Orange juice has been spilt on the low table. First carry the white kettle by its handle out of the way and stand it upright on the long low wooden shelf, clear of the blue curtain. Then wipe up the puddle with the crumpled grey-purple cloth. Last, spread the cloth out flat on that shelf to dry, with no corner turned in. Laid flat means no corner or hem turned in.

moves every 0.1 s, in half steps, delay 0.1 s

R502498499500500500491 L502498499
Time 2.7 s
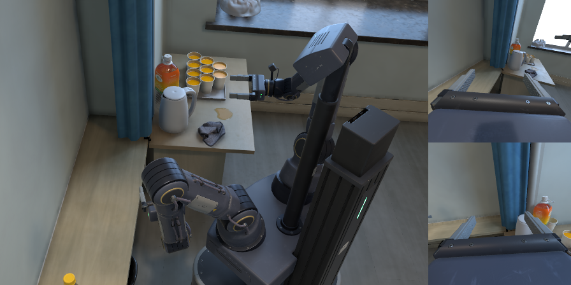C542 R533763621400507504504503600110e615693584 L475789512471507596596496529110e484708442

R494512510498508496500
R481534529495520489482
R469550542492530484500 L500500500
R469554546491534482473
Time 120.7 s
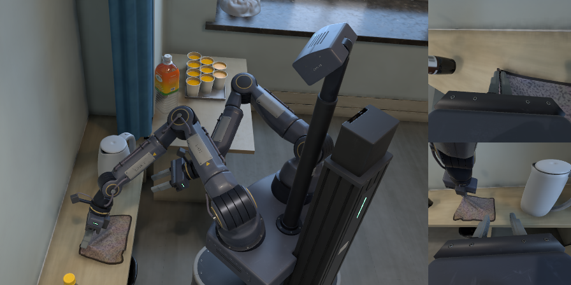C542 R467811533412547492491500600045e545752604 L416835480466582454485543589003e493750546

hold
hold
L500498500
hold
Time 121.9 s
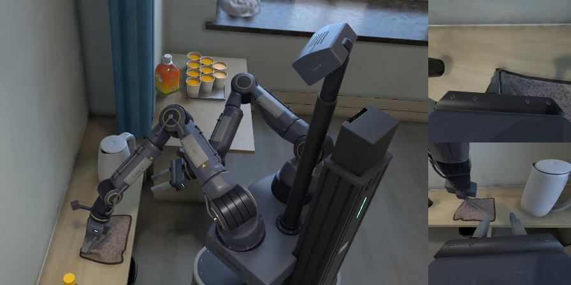C542 R467811532412547492491500600045e545752604 L416842481464586465489534593003e487744541

L503512510533514499500
L502508508533514499500e431404324
L500504509533514499500e445434329
L500502509530514498500
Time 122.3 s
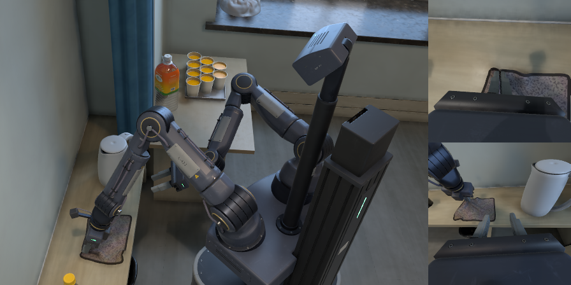C542 R467811532412547492491500600045e545752604 L416844483463592488498512599003e473723512

L501500506521510501500
hold
L501500502
hold
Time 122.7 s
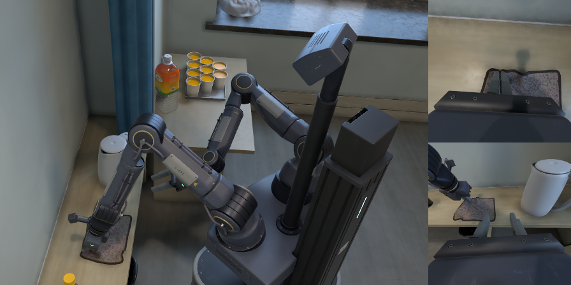C542 R467811533412547492491500600045e545752604 L416844483462593501503500600003e469719497

L500500500502500499510
L502498499
L501498497500500500523
L503496496
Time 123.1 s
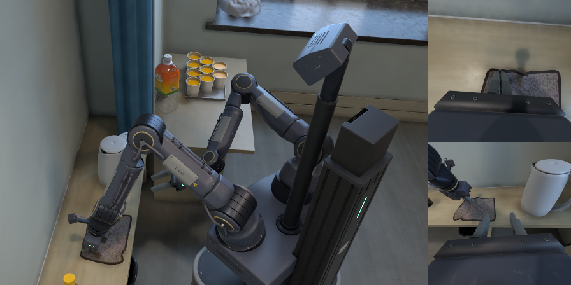C542 R467811532412547492491500600045e545752604 L416844483462593501503500600003e468719496

L500494496500500500522
L502488495
L503480492
L506472486
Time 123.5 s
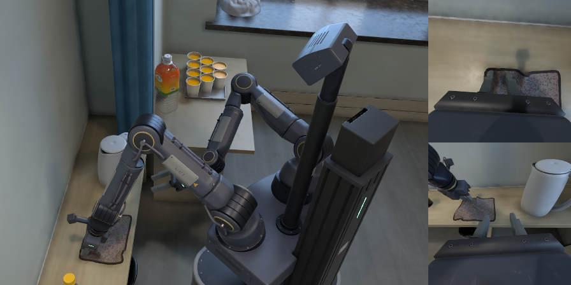C542 R467811532412547492491500600045e545752604 L416843482463593501503500600027e469718495

L507466479
L511462472
L513462471
L507474479
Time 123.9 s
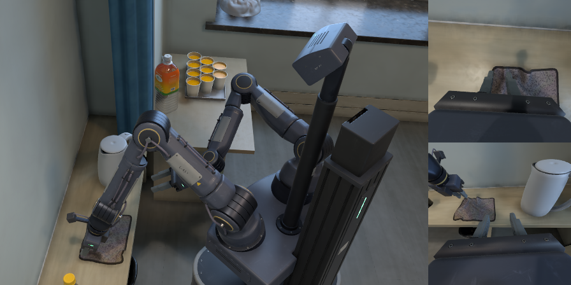C542 R467811532412547492491500600045e545752604 L417836478462593501503500600027e472713493

L505490491
hold
hold
L531502500500506500488e506488475
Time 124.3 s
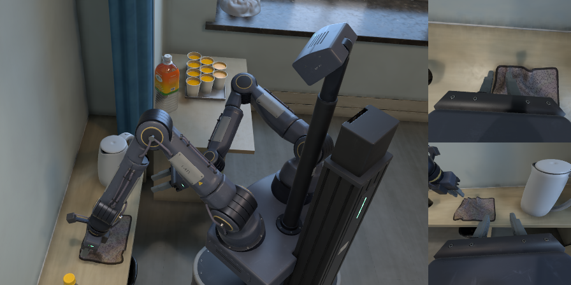C542 R467811532412547492491500600045e545752604 L418834476463593501503500600027e474711492

L564506498500510500500e511484481
L586508498500512500479e514490515
L594510501500514500500e511504555
L593516499500514500488
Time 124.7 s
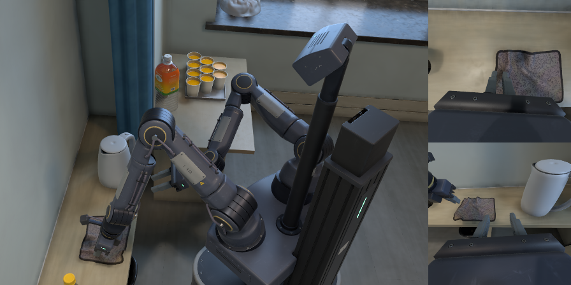C542 R467811532412547492491500600045e545752604 L430836476463593504509500600004e476709490

L570524497
L544532498498504501500
L529538499
L518534496500502500500
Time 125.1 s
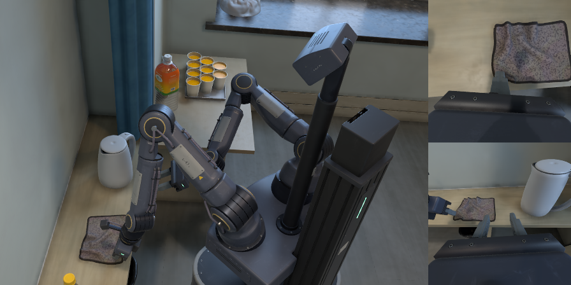C542 R467811532412547492491500600045e545752604 L443841475463593505515500599000e475714502

L510518484
L506504475
L505502469
L497488475
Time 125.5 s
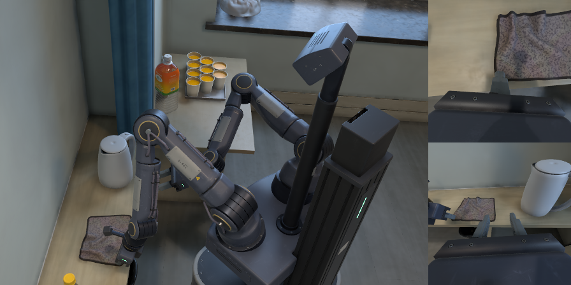C542 R467811533412547492491500600045e545752604 L445845472463593506515500599000e471720504

L484458486
L463440498501498497500
L440450509499494494500
L422476514498492492500e511472450
